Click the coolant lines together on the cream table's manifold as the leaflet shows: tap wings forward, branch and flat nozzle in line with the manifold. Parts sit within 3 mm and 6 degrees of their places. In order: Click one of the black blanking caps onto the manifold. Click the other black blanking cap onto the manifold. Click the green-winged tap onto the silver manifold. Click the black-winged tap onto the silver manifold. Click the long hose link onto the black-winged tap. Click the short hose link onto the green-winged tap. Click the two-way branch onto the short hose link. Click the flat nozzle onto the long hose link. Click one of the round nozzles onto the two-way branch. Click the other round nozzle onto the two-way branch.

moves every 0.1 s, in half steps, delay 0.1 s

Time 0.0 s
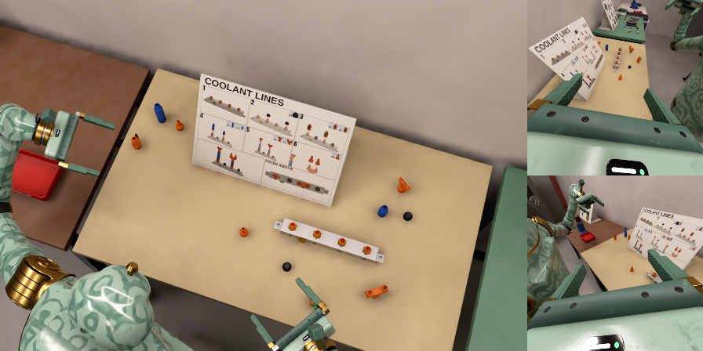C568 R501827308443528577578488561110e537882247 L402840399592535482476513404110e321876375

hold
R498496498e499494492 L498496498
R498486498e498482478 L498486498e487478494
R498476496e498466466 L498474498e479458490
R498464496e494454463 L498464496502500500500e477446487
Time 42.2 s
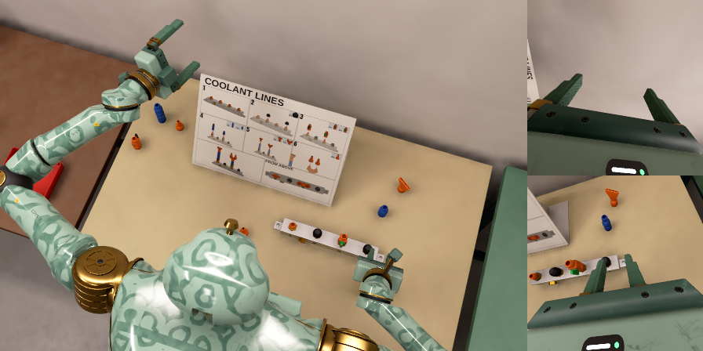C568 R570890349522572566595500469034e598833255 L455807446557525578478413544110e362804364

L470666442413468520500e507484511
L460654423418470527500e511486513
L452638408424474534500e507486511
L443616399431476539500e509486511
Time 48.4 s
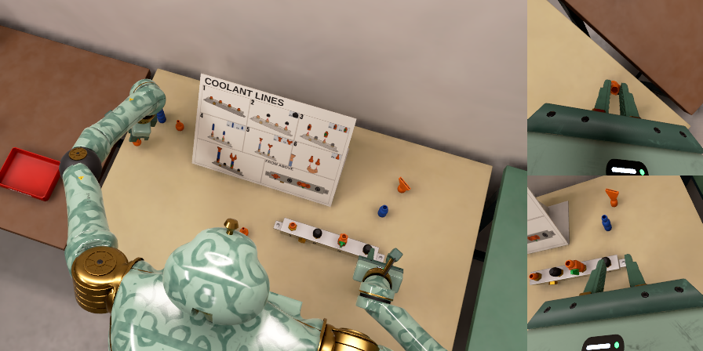C568 R570890349522572566595500469034e598833255 L405895438463593498492499600016e390817380

L541450476498538500500
L541458478498538500500
L541464478500538500500
L543468479500538500500
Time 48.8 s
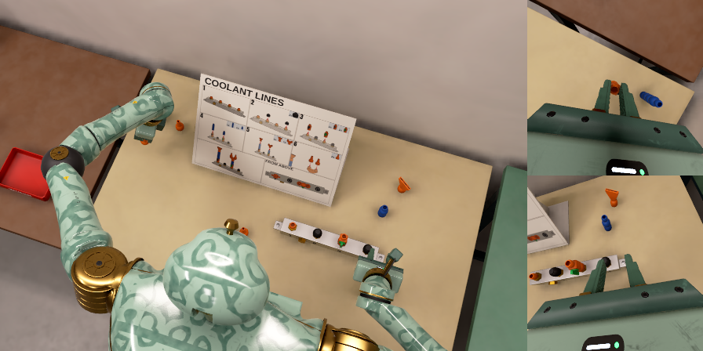C568 R570890349522572566595500469034e598833255 L413885433464593508520500598016e384813378

L541474478498538500500
L540478480498536502500
L540480480500536500500
L541482478500538500500
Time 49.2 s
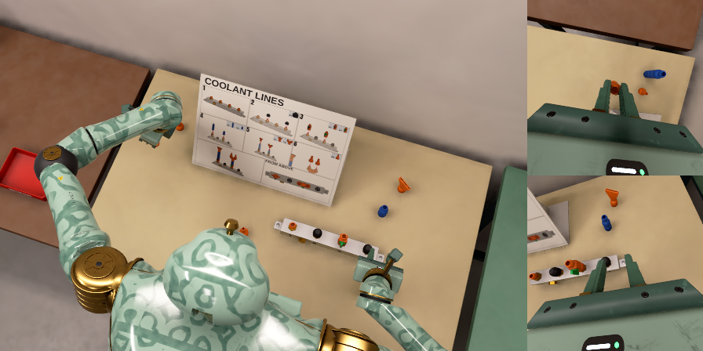C568 R570890349522572566595500469034e598833255 L422880429466593517545500589016e382811378

L539484478500538500500
L538486480500538500500
L540488480498536500500
L538490480498536500500e500494502
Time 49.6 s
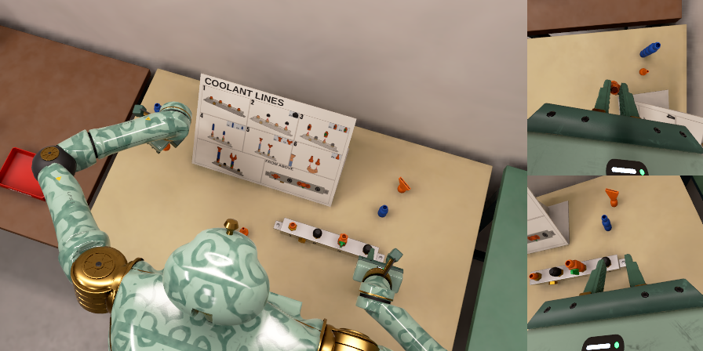C568 R570890349522572566595500469034e598833255 L429877425472593525566500575016e382811378

L538492480500538500500
L538494480500538500500
L539494478500536500500
L538496480500536500500
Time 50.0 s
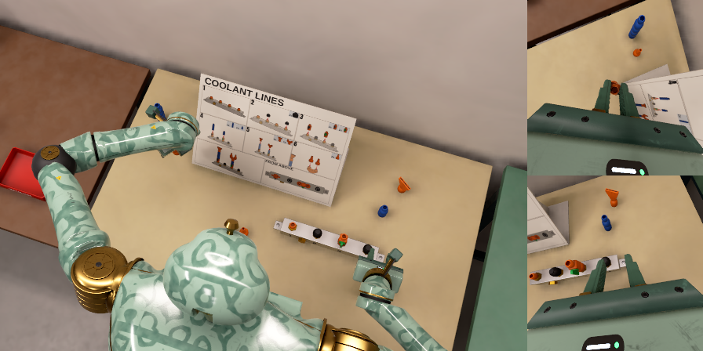C568 R570890349522572566595500469034e598833255 L437875421479593531584500555016e382810378

L538496480500538498500
L538498480498538498500
L538498480500538500500
L539498478500538500500
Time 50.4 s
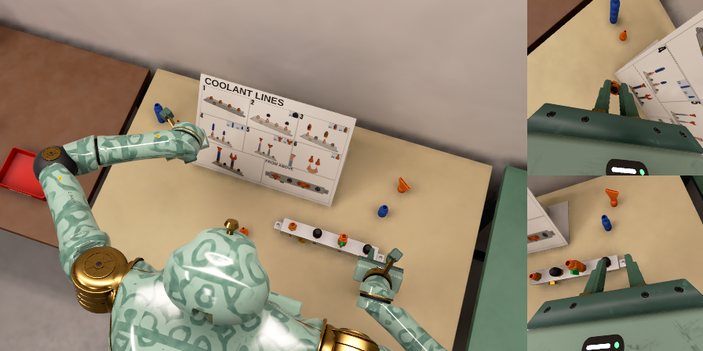C568 R570890349522572566595500469034e598833255 L445874416489593536595500530016e382812378

L539500478500538500500
L539500478500536500500
L537502478500536500500
L537502478500538500500
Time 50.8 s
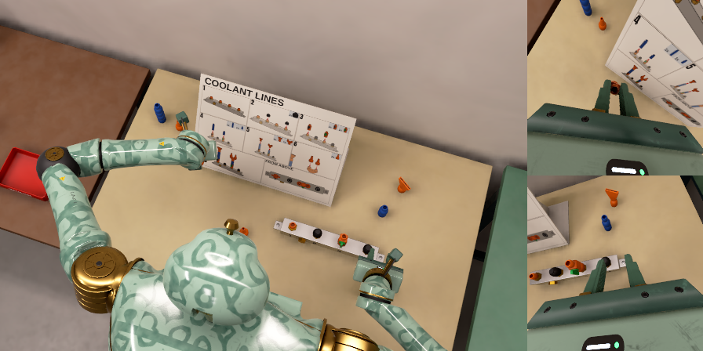C568 R570890349522572566595500469034e598833255 L454874412498593537600500503016e384813378

L539502478498538498500
L539502478498538498500
L539504478500538500500
L537506476500536500500
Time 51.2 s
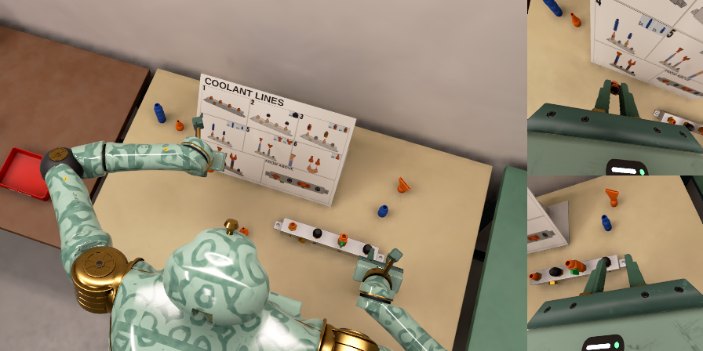C568 R570890349522572566595500469034e598833255 L463875407510593536596500472016e386815379

L537506476500536500500
L539506476500538500500
L539506476500538500500
L539506476500538498500
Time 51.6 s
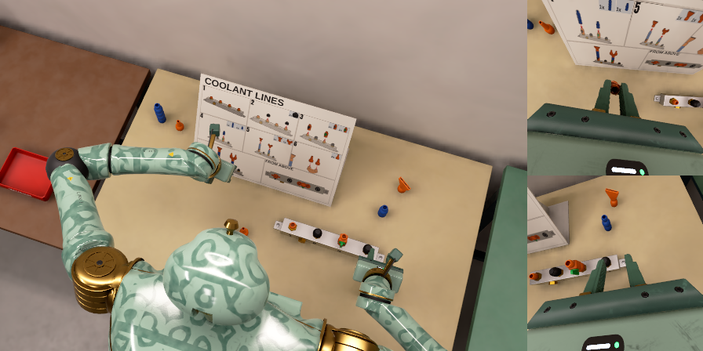C568 R570890349522572566595500469034e598833255 L470876403518593532587501450016e388816379

L539506474500538498500
L539508474500536500500
L539510474500536500500
L541510472498538500500
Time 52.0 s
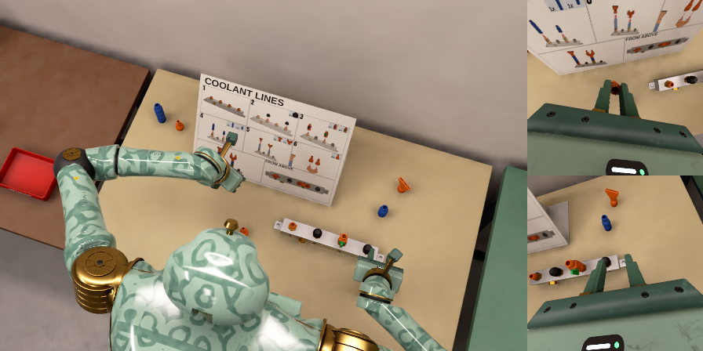C568 R570890349522572566595500469034e598833255 L479878397527593526568501426016e393819380

L541510472498538500500
L544510471500538500500
L544512469500538500500
L544512469500536500500
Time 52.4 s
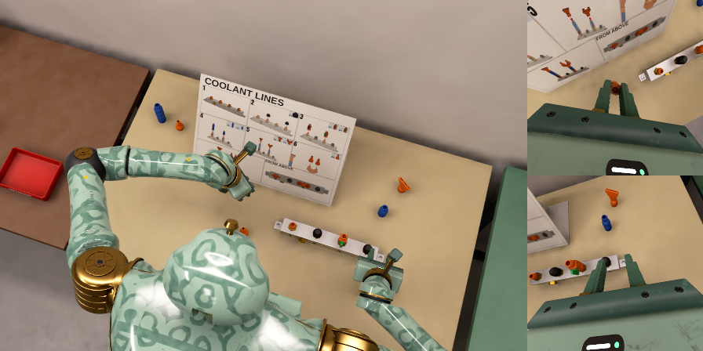C568 R570890349522572566595500469034e598833255 L488880391533593517545500410016e399821382

L546514469500536498500
L548516467500538498500
L550516463500538500500
L555518462500536500500
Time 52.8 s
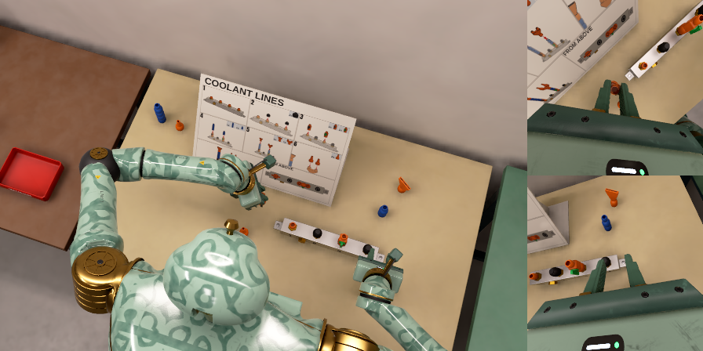C568 R570890349522572566595500469034e598833255 L498884384536593507519500402016e407824382

L555520462498534500500
L546518469500526500500
L533512476500518500500
L518506486500510498500
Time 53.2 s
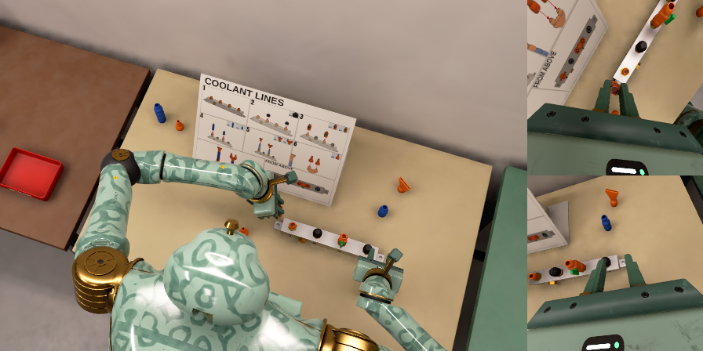C568 R570890349522572566595500469034e598833255 L509888377537593499497500400016e417826382

hold
L500498500500500500500
hold
hold
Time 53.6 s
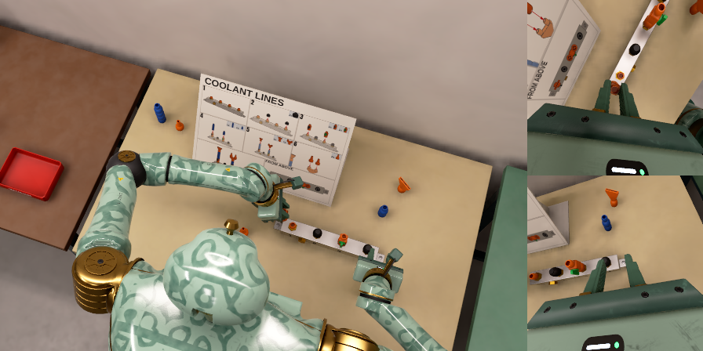C568 R570890349522572566595500469034e598833255 L510888376537593498494500400016e418827382

hold
hold
L517504488
L533508478
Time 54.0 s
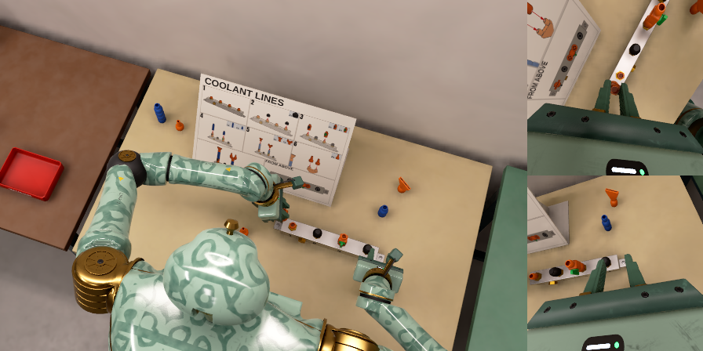C568 R570890349522572566595500469034e598833255 L511889375537593498494500400016e419827382

R500500498 L533514476
L520520484
L507526493
L500526498
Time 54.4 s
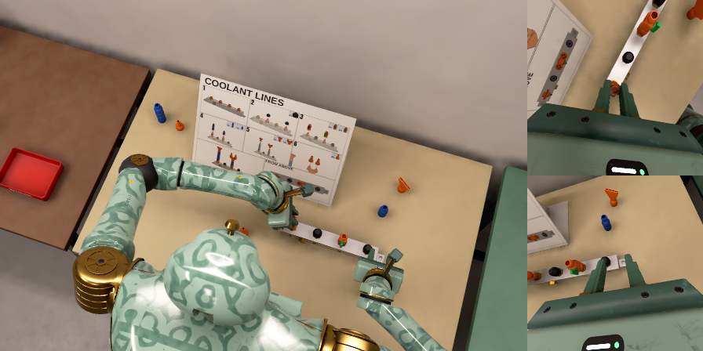C568 R570890349522572566595500469034e598833255 L516893372537593498494500400016e424830380

L500526500
L498524500
L496522500
L496526500
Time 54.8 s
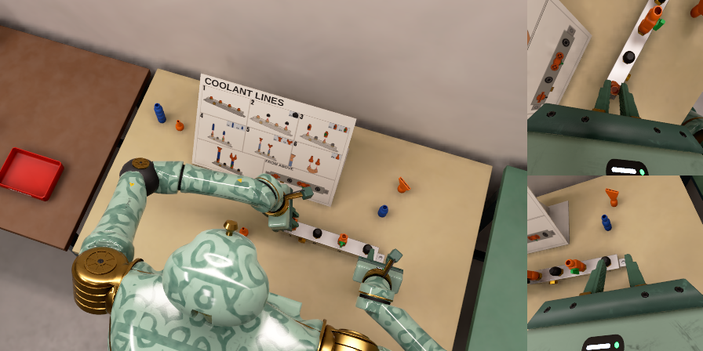C568 R570890349522572566595500469034e598833255 L516895372538593498494500400016e425831379

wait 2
L498514500
L498504500
L498496500
L498492500
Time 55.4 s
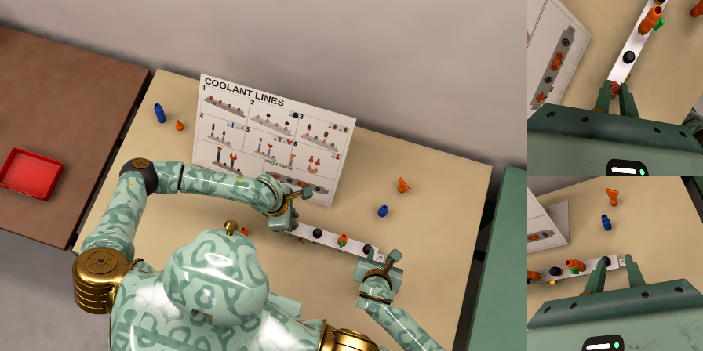C568 R570890349521572566595500469034e598833255 L516895372538593498494500400016e424831379

L498490500
hold
hold
L498494500500500500511
L498496500
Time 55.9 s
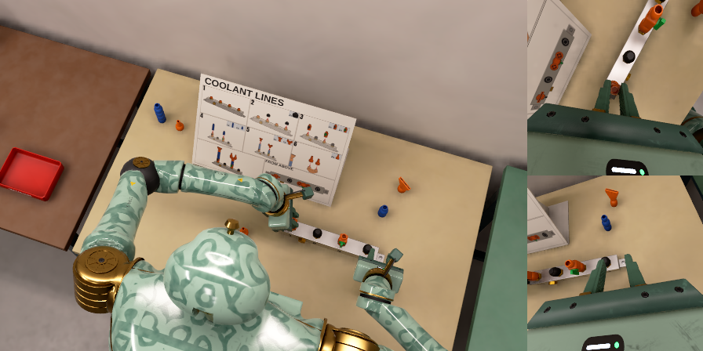C568 R570890349521572566595500469034e598833255 L516895372537593498494500400021e425831379

hold
hold
hold
hold
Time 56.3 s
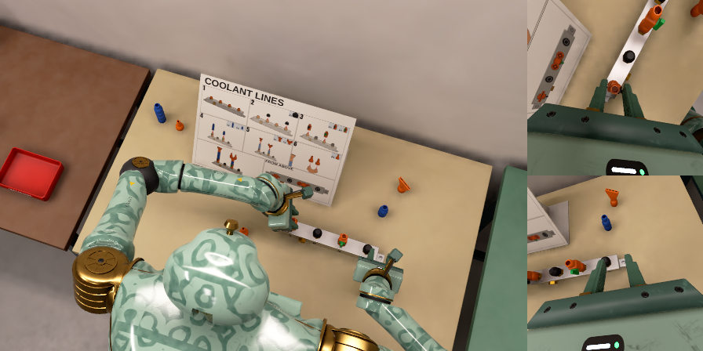C568 R570890349522572566595500469034e598833255 L516895372537593498494500400027e424831380

hold
L492476499
L480452502
L459446505500494498500
L437456507500488496522
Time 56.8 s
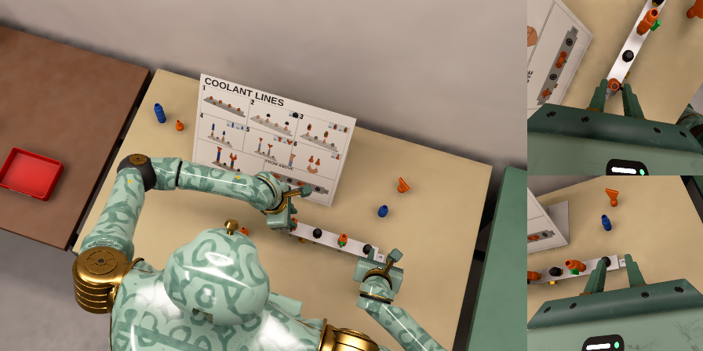C568 R570890349521572566595500469034e598833255 L514890372537593498494500400027e422828381

L414472512501480494500
L399488519499474494500
L395498524499470492500
L396502529501466492500
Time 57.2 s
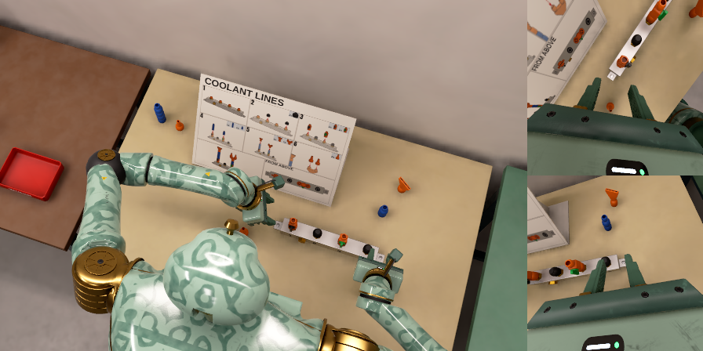C568 R570890349521572566595500469034e598833255 L495883375541591504510500400049e397824380

L402506531503466492500
L409508536503466490500
L417508539503464490500
L421508543503464492500
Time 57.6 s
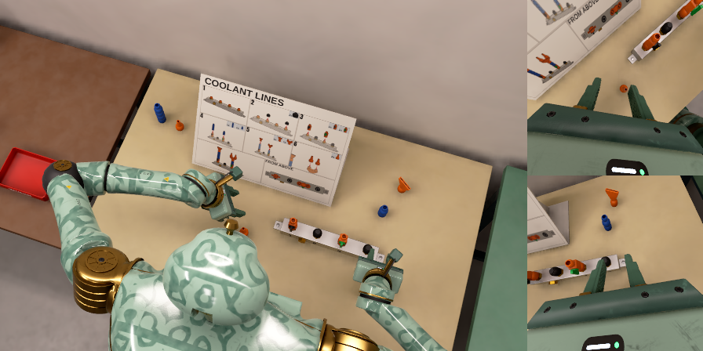C568 R570890349521572566595500469034e598833255 L477884381545588515531500405049e381823373

L424508546505464492500
L426510548507466493500
L430512550507466493500
L433512557507464493500
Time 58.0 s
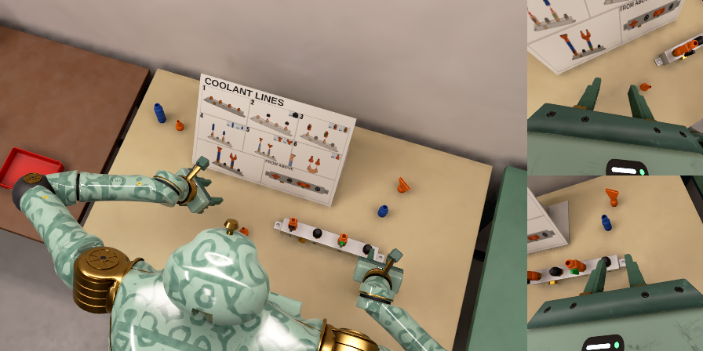C568 R570890349521572566595500469034e598833255 L460886392544584531557500418049e366819362

L437512559507464493500
L439512560509464493500
L441514562509466493500
L442516566509466493500
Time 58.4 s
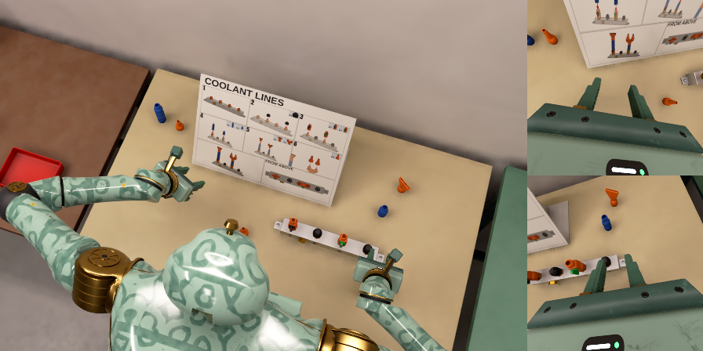C568 R570890349521572566595500469034e598833255 L447889405538580546577500436049e361818358

L444516570509464495500
L445516574511464495500
L447520577510464497500
L446522583510464497500
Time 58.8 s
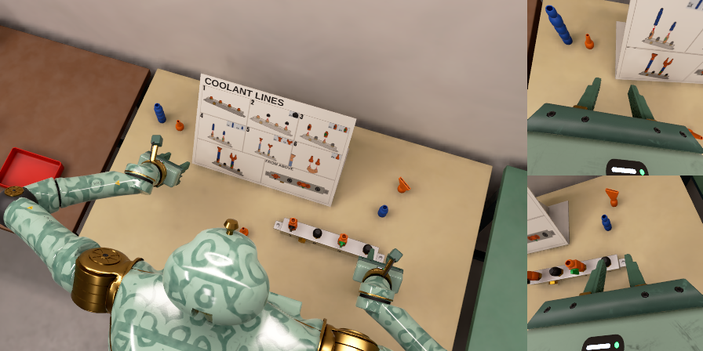C568 R570890349521572566595500469034e598833255 L436892418530576558589499454049e361819357

L448522589510464497500
L449524593510466497500
L455524594508470499500
L460524588508474501500
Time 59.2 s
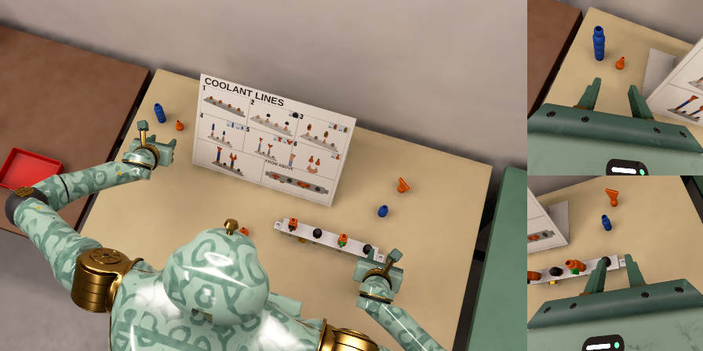C568 R570890349522572566595500469034e598833255 L425898436516571568598499478049e366825359

L470518571506480501500
L480512548504488500500
L491504525502494500500
L499500508
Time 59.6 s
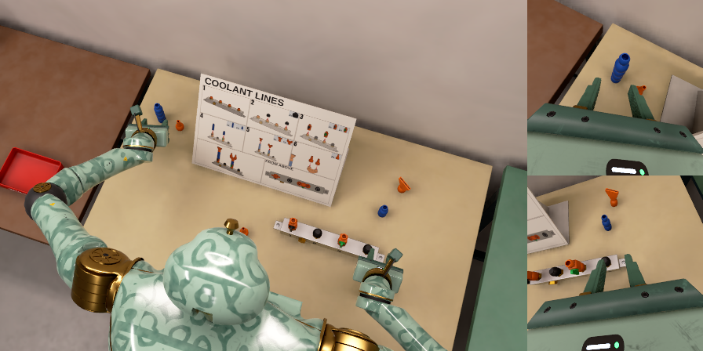C568 R570890349522572566595500469034e598833255 L418902452505569573600500493049e374830364

hold
hold
hold
hold
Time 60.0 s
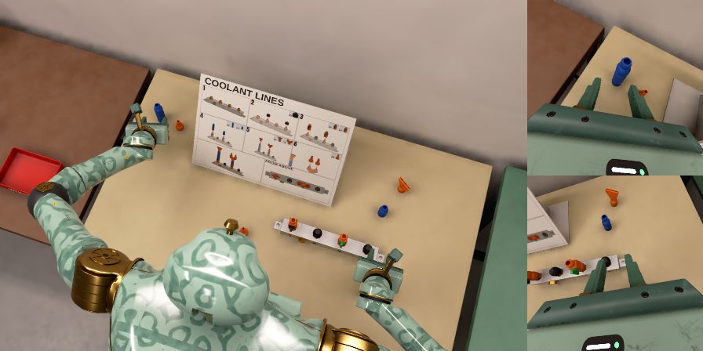C568 R570890349522572566595500469034e598833255 L418902453505568573600500494049e374830364

hold
L507516511
L511534523
L513542532
L508540533
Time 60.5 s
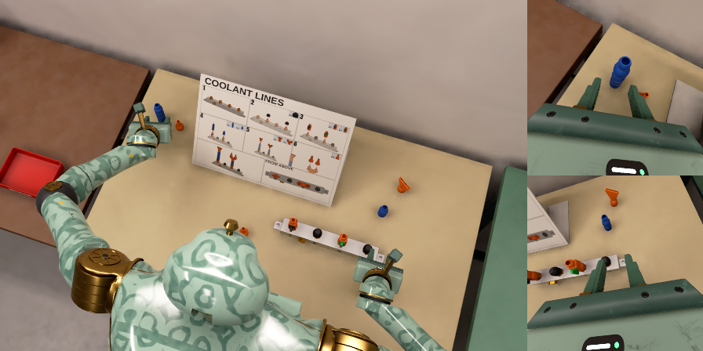C568 R570890349522572566595500469034e598833255 L420908457505568573600500494049e381834366

L505532529
L502522520
L499510510
hold
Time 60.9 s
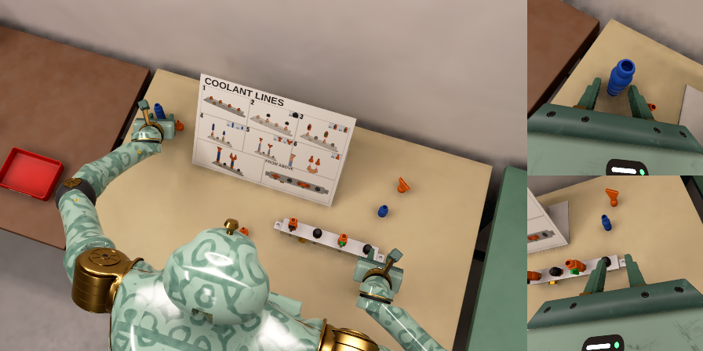C568 R570890349522572566595500469034e598833255 L421913462505568573600500494049e388836369

hold
L500500500500500500460
L500500500500500500460
L500498500500500500460
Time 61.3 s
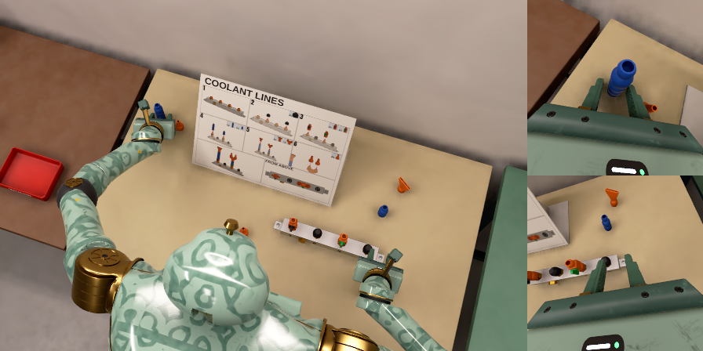C568 R570890349522572566595500469034e598833255 L421913462505568573600500493024e388836369

hold
hold
hold
L500478496
L503454490
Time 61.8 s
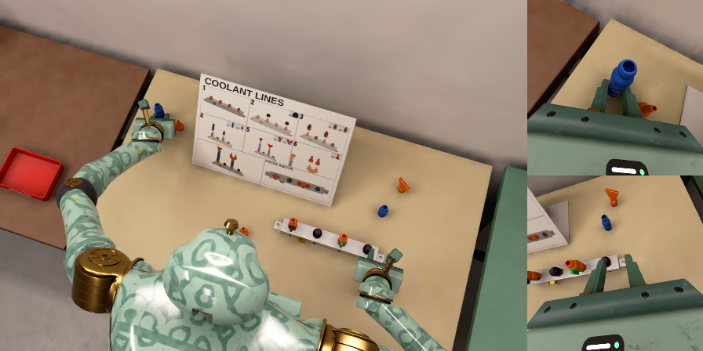C568 R570890349522572566595500469034e598833255 L421912462505568573600500494024e387835369

L511436471500504500500
L520428448500508500500
L526428428500512500500
L531430419500514498500
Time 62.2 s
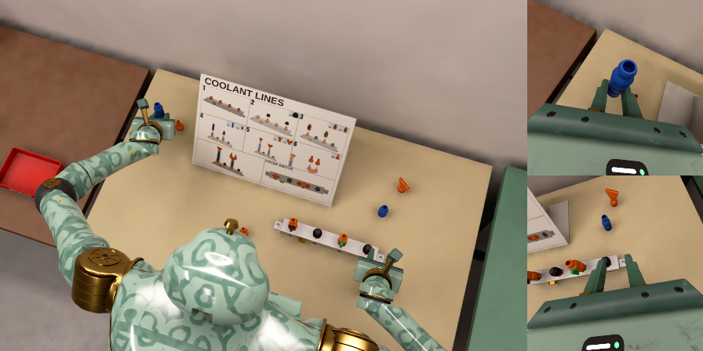C568 R570890349522572566595500469034e598833255 L424897452508568573599501489024e374828365

L538434414500516498500
L544436412500516500500
L548440413500518500500
L554444414498520500500
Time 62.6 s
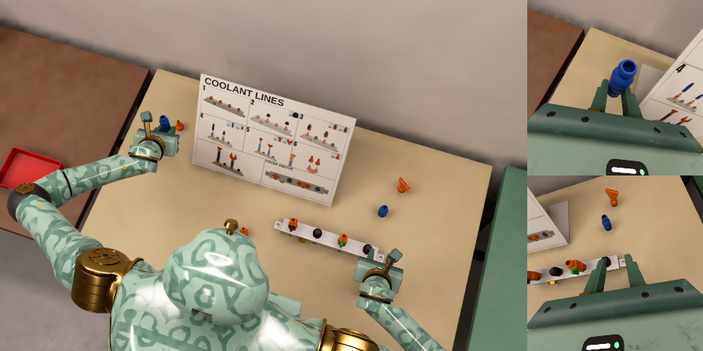C568 R570890349522572566595500469034e598833255 L432885436515568572598500479024e366823361

L560450414498520500500
L566454415500520500500
L572462416500522500500
L580468418500522500500
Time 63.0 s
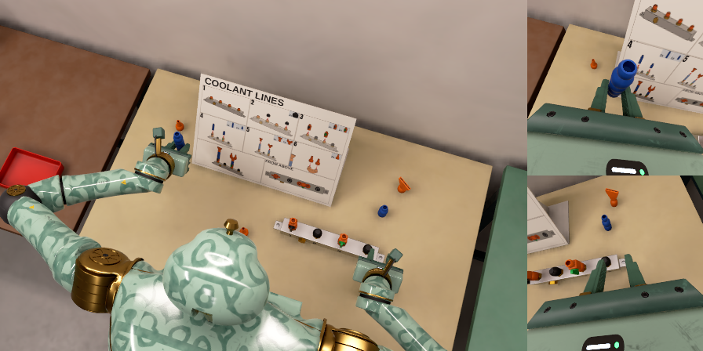C568 R570890349522572566595500469034e598833255 L446874416527568568593500463024e363820359

L585476421498522500500
L591482424498522500500
L597492428500522500500
L600500435500522500500
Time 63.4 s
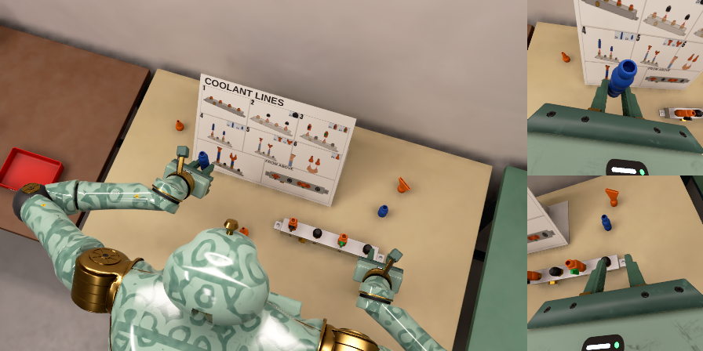C568 R570890349522572566595500469034e598833255 L464870400537568563586500449024e371828363

L601508439500522500500
L603514445500520500500
L604522449498518500500
L604528453498518500500
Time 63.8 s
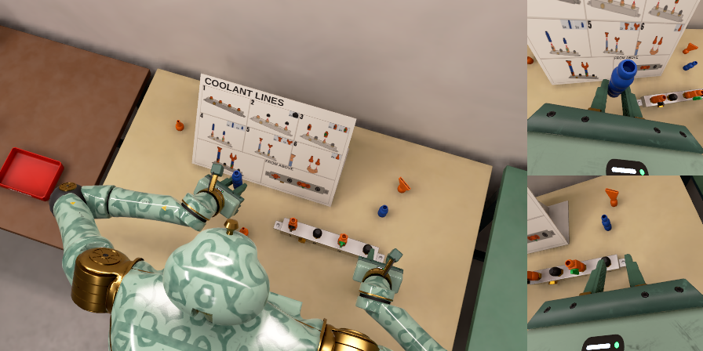C568 R570890349522572566595500469034e598833255 L486873388546568557578500437024e389839367

L603534459500518500500
L603536465500516498500
L600540469500514498500
L593540474500514498500
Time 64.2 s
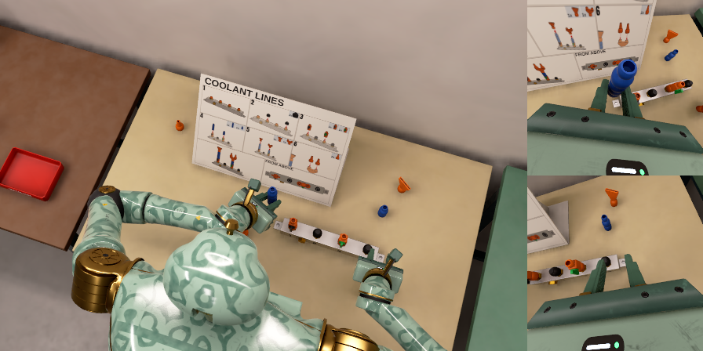C568 R570890349522572566595500469034e598833255 L505880381551568552571500430024e403845367

L572534482500510500500
L550524487500506500500
L525512495
hold
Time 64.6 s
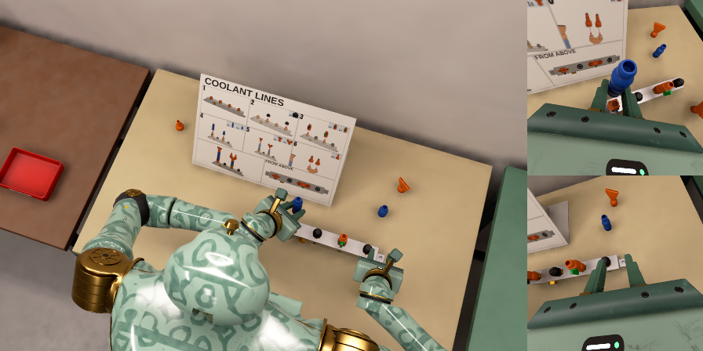C568 R570890349522572566595500469034e598833255 L520886378554568549567501425024e418849366

hold
L498500500
hold
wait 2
L490504483
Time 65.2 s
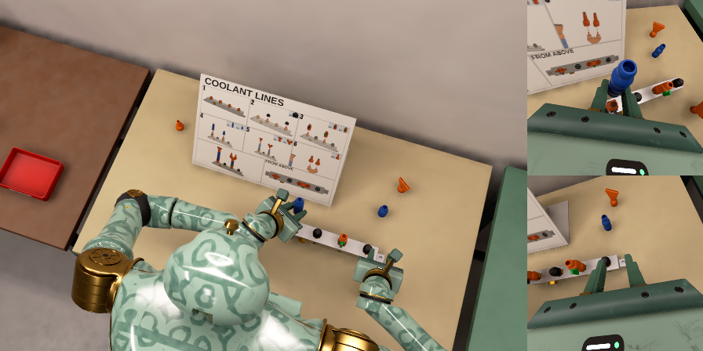C568 R570890349522572566595500469034e598833255 L520886378554568549566500425024e418849366

L481510470
L481516472500500500500
L490522485
L496526496
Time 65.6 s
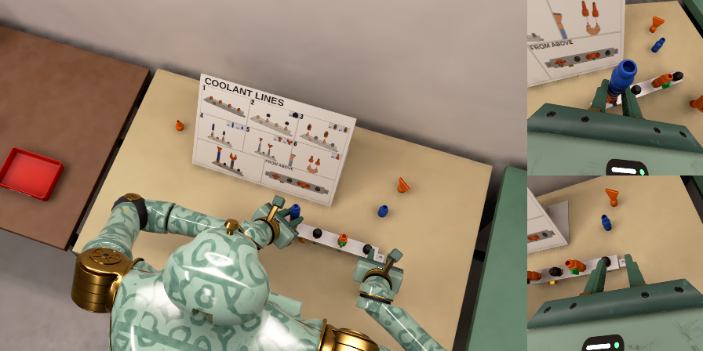C568 R570890349522572566595500469034e598833255 L516889373555568549566500425024e416851363

L498526500
L498524498
L498522500
L498526500
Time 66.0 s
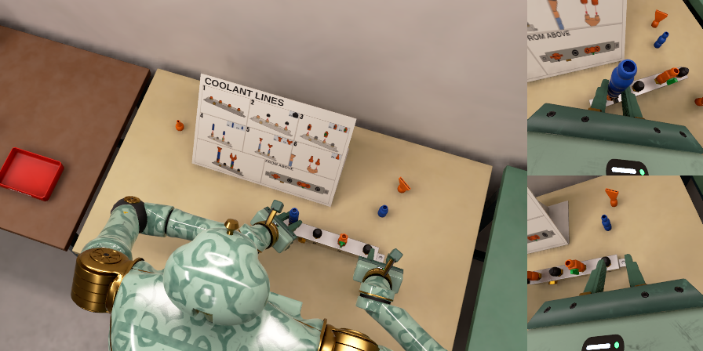C568 R570890349522572566595500469034e598833255 L516892373555567549566500425024e415852363

L498530500
hold
hold
L498516500
L498504500
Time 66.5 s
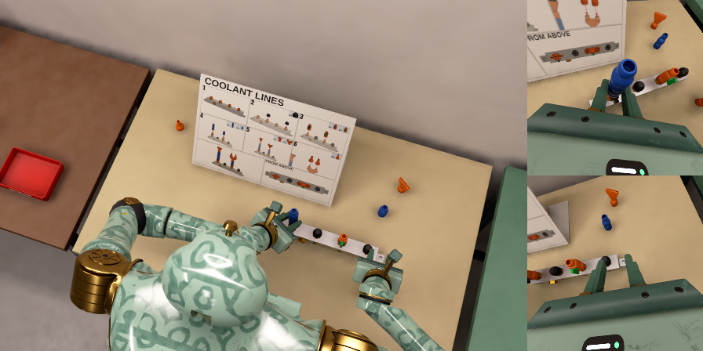C568 R569890349522572566595500469034e598833255 L516893373556566550566500425024e415852363

L498498498
L498492498
hold
hold
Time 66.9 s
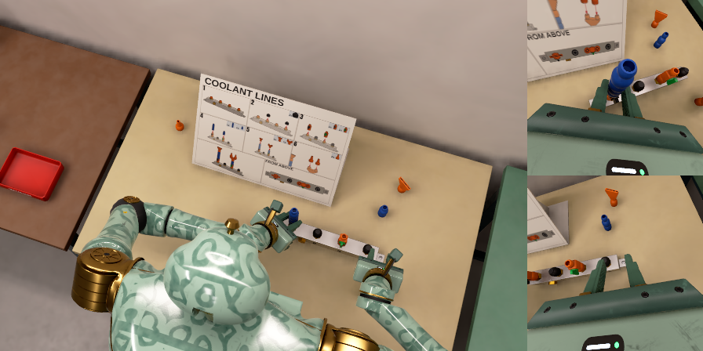C568 R570890349521572566595500469034e598833255 L516893373555568548566500425024e415852363

L500494498500500502510
L500496498
hold
L498502500
